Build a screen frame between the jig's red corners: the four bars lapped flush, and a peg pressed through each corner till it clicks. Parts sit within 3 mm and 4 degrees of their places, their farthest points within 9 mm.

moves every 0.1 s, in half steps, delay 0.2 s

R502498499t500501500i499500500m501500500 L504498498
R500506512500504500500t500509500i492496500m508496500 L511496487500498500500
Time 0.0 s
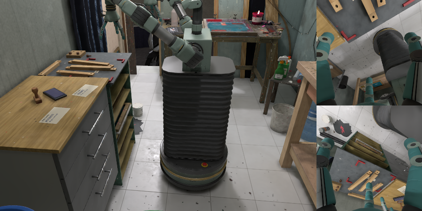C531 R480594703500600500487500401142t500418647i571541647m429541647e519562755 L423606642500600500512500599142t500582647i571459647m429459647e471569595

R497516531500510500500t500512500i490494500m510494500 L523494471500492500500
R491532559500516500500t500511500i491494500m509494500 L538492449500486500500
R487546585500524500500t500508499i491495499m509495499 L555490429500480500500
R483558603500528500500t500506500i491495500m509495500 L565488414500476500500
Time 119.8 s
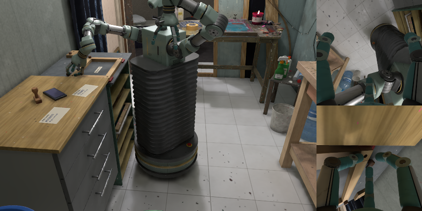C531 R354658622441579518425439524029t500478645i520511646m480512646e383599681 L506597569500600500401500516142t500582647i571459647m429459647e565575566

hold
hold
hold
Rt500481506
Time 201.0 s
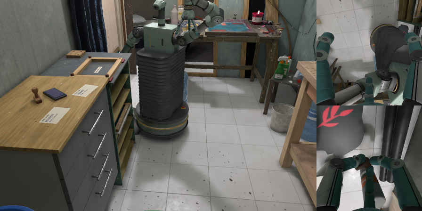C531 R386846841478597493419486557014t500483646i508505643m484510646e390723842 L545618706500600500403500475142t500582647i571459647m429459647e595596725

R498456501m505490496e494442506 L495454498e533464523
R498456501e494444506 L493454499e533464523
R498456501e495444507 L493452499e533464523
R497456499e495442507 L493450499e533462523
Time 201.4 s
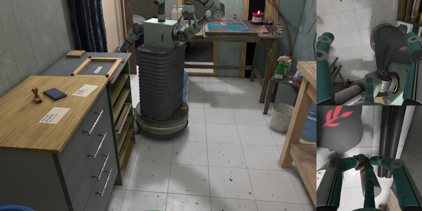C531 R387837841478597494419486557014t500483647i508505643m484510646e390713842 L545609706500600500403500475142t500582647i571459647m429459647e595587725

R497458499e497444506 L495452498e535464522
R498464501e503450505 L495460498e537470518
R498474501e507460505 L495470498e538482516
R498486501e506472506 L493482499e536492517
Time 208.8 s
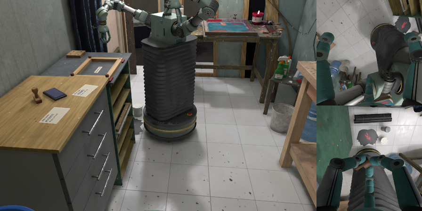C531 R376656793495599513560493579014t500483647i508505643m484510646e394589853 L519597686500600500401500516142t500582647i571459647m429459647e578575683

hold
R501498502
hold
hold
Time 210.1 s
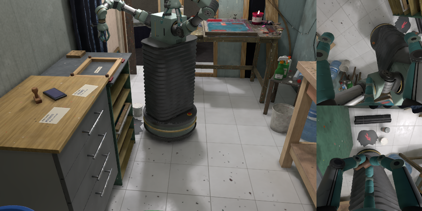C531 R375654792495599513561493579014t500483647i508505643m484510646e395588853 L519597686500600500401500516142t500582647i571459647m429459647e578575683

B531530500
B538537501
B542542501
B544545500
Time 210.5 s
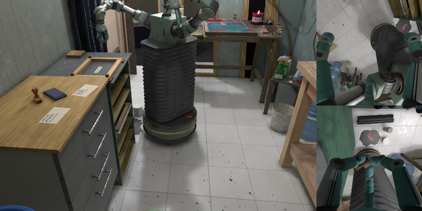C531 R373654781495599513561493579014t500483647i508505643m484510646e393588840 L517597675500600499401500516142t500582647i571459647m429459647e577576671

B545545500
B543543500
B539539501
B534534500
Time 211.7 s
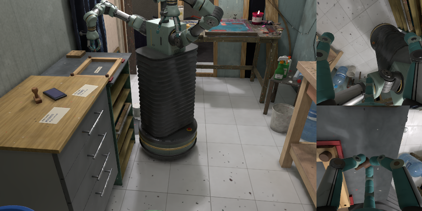C531 R367654729494599513560493579014t500483647i508505643m484510646e387588790 L512597624500600500401500516142t500582647i571459647m429459647e571575620

hold
hold
hold
hold
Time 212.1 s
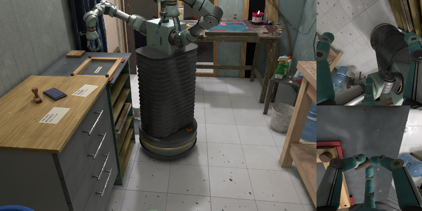C531 R367654728495599513560493579014t500483647i508505643m484510646e387588789 L511597622500600500401500516142t500582647i571459647m429459647e571575620

hold
hold
hold
R503518501504500503500
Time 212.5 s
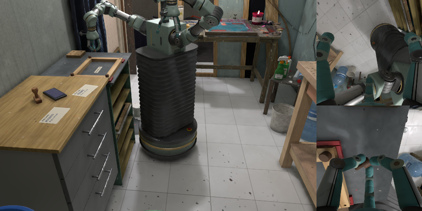C531 R367654728495599513560493579014t500483647i508505643m484510646e387588789 L512597623500600500401500516142t500582647i571459647m429459647e571575620

R503538501506500503500
R503548501508500502500
R502544499506500503500
R501532502
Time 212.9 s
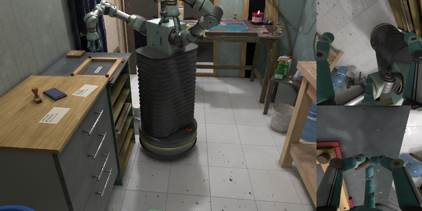C531 R367657728494599515560492579014t500483647i508505643m484510646e386589788 L512597623500600500401500516142t500582647i571459647m429459647e571575620

R501520502
R501510502
R501504502500500500500
hold
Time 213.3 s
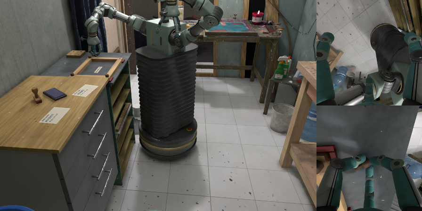C531 R367663728492598518561490579014t500483647i508505643m484510646e385592786 L512597623500600500401500516142t500582647i571459647m429459647e571575620

hold
Rt500503498m503496498
Rt500499500m500499500
Rt500498500i501501500m499500500
Rt500497500i503502500m497501500
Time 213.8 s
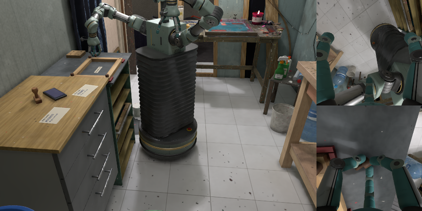C531 R367664728492598518561490579014t500483646i508505643m484510646e385592786 L512597623500600500401500516142t500582647i571459647m429459647e571575620

Rt500496500i504502500m496501500
Rt500495500i507504502m495502500
Rt500497500i508504503m497501500
R504496503i507504503m499500500
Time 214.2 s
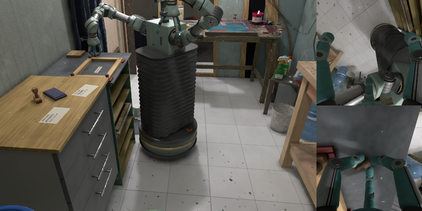C531 R367664728492598518561490579020t500479646i510506643m481512647e385592786 L512597623500600500401500516142t500582647i571459647m429459647e571575620

R504486503497496499500t500497500i508504502m498501500
R502470504493492495500
R500460504484484491500t500498500i504502501
R501462506473474485500
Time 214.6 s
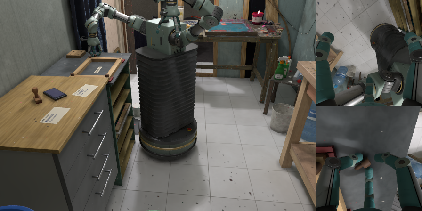C531 R367664728492598518560490579031t500476646i518511646m478513647e385592786 L512597623500600500401500516142t500582647i571459647m429459647e571575620

R499472507464466483500
R499480507458464482500
R498488505455462484500
R500494504454462487500
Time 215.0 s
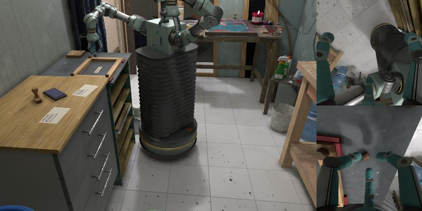C531 R367658728499600503548498588036t500474646i522513646m477514647e386593795 L512597623500600500401500516142t500582647i571459647m429459647e571575620

R500498504453462489500
R500498504452464492500
R500498504451464495500
R501500506451466497500
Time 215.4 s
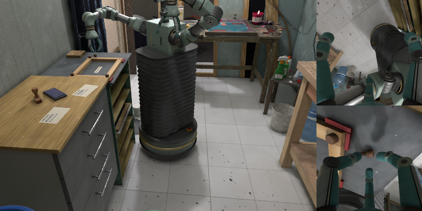C531 R367657728510597477527519594036t500474646i522513647m477514647e388602807 L512597623500600500401500516142t500582647i571459647m429459647e571575620

R501500506450468500500
R500500504448468501500
R500500504446470505500
R500500504447472506500
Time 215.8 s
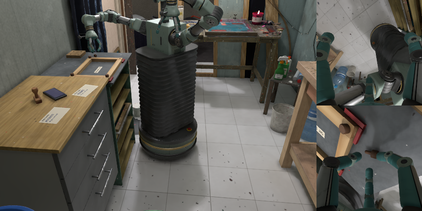C531 R367657728520586453509546588036t500474646i522513647m477514647e390612817 L512597623500600500401500516142t500582647i571459647m429459647e571575620

R500500504446474509500
R501500502446474509500
R501502502451478511500
R501500502461484508500
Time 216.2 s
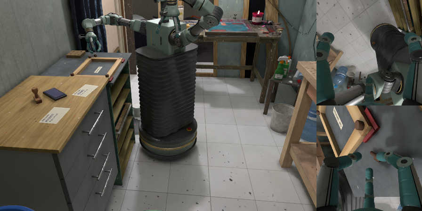C531 R368657728528568432493572569036t500474646i522513647m477514647e394619824 L512597623500600500401500516142t500582647i571459647m429459647e571575620

R501500502473490505500
R503498501486496503500
hold
hold
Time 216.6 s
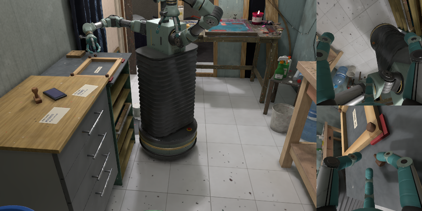C531 R367657728534550420482586547036t500474646i522513647m477514647e395624827 L511597623500600500401500516142t500582647i571459647m429459647e571575620

hold
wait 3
R504496500
hold
hold
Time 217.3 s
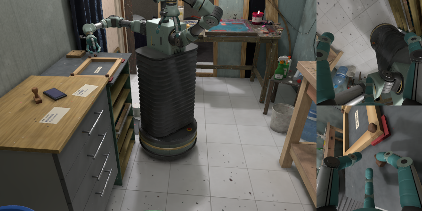C531 R367657728534549419482587545036t500474646i522513647m477514647e396624827 L512597623500600500401500516142t500582647i571459647m429459647e571575620

hold
R500510500500498500500
R499524498498496501500
R498534496
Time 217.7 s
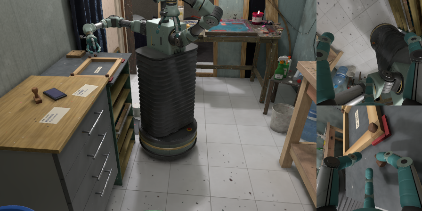C531 R368657728534549419482587545036t500474646i522513647m477514647e396624827 L512597623500600500401500516142t500582647i571459647m429459647e571575620

R499534498
R502526499
R503516501
hold
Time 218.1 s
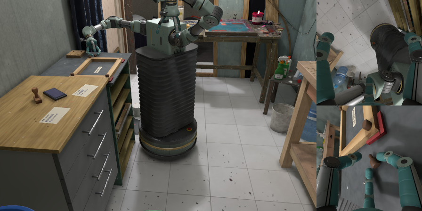C531 R367663727535548420481588544036t500474646i522513647m477514647e395625826 L511597623500600500401500516142t500582647i571459647m429459647e571575620

hold
Rm500501500
Rt500508500i493496500m507497500
Rt500503500i498500500m502500500
Rt500505499i493497498m507497498
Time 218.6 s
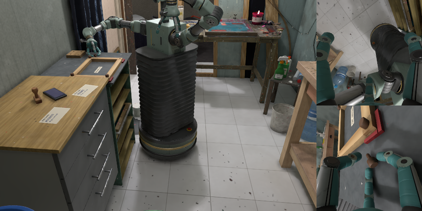C531 R367664728535548420481588544036t500474646i522512647m477512646e394626826 L512597623500600500401500516142t500582647i571459647m429459647e571575620

Rt500508497i488494495m512494495
Rt500511495i486492493m514492493
Rm512494494
Rt500504498m512496495
